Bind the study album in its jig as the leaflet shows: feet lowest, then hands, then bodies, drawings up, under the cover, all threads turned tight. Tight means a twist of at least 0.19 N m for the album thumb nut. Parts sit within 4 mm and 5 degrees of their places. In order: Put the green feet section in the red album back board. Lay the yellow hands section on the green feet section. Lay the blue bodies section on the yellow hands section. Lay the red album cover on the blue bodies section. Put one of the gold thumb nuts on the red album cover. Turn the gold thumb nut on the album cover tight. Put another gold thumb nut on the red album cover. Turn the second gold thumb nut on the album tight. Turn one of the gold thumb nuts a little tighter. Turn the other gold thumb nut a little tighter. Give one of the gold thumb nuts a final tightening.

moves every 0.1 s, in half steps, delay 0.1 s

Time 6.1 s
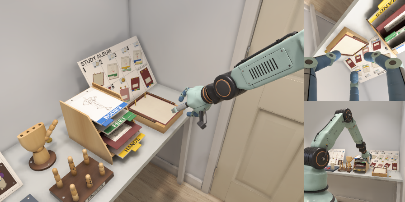C536 R528629421456571555426437523049t500463647i526515647m474515647e597525335

R434530504495522549500t500505499i490495497m510494497
R436530502493522551500t500504500i499500500m501499500
R438528498493520551500t500506499i494496498m506496498
R441526493491516550500t500512496i489493495m511494495
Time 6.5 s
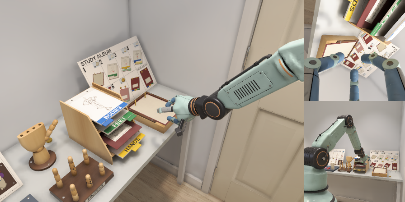C536 R514635421443556560457417536037t500470646i521512646m479512646e589534339

R444524487489514552500t500502500i503501501m497502501
R446524483488512553500
R449522481485508553500
R452522478483506551500
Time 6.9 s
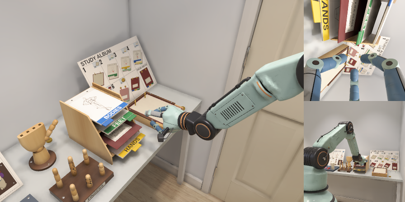C536 R501640419432538563495412547035t500474646i521512646m479512646e582545342

R454520474482504550500
R457518471482502550500t500499500i501501500
R460518471481500548500
R461518470482498547500
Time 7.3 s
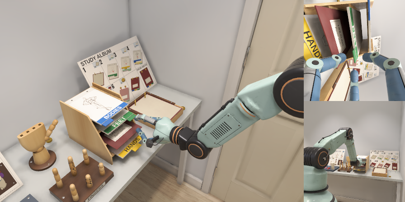C536 R491644413423519561527424559039t500472646i524514647m476514647e575556343

R464516476483498541500
R464512486486498530500
R473506497493498519500
R487502500
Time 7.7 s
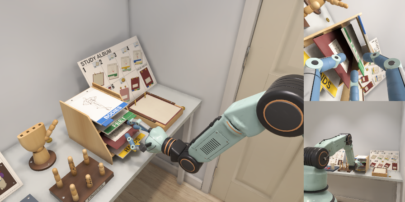C536 R483646408419505558545441567040t500472646i524514647m476514647e570568343

R497500500
hold
hold
R482504513
R466506524499500498500
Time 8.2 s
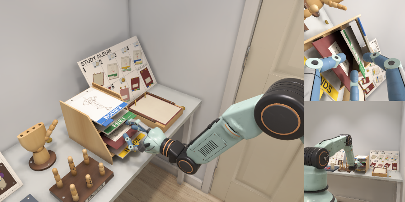C536 R482646408418503558546442568040t500472646i524514647m476514647e569570343

R460504527
R463502527
R466500524500502500500
R472500519
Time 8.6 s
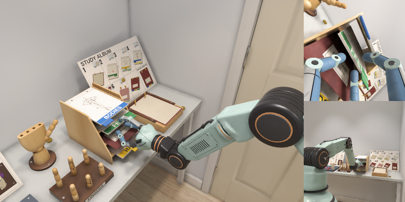C536 R474647414418504558546443568040t500472646i524514647m476514647e568576343

R484500512
hold
hold
R500498500
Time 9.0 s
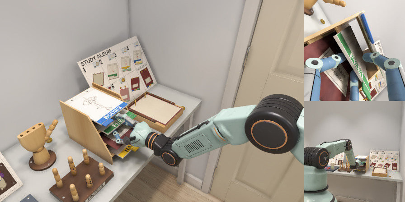C536 R470647417419504559546443568040t500472646i524514647m476514647e567580343

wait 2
Rt500504500i495497500m505497500
hold
Rt500504501
Rt500504501i495497500m505497500
